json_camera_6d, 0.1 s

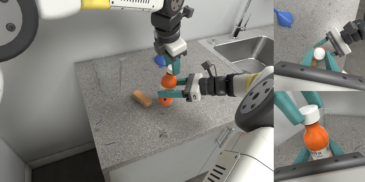R 106 -10 711, -86 4 51, 37 -64 67, 56. L 125 -84 629, 24 51 82, 42 71 -57, 36. Camera 1485, 2 -72 -70
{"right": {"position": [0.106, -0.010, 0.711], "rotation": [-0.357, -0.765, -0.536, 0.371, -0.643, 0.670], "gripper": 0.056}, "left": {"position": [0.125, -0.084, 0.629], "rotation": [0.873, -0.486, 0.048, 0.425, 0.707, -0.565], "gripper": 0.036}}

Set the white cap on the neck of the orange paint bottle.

{"right": {"position": [0.106, -0.010, 0.711], "rotation": [-0.357, -0.765, -0.536, 0.371, -0.643, 0.670], "gripper": 0.049}, "left": {"position": [0.125, -0.079, 0.631], "rotation": [0.875, -0.481, 0.051, 0.424, 0.711, -0.562], "gripper": 0.028}}
